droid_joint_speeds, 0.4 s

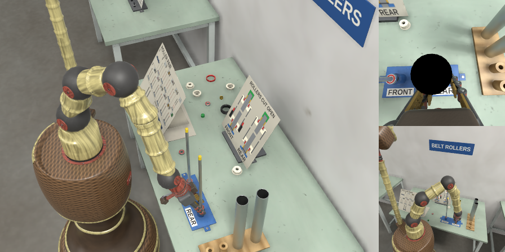R joints 24 24 27 114 90 19 -141, 534 -129 62, 36 19 -91, 48 -87 0, 38. Torso joints 163. Base. Camera 691 -1049 1539, -13 67 -73, 99 16 -3

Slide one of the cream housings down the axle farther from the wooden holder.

[0.02, -0.03, -0.01, 0.04, -0.03, 0.01, 0.01, 0.71, 0.000, 0.000, 0.000, 0.000]
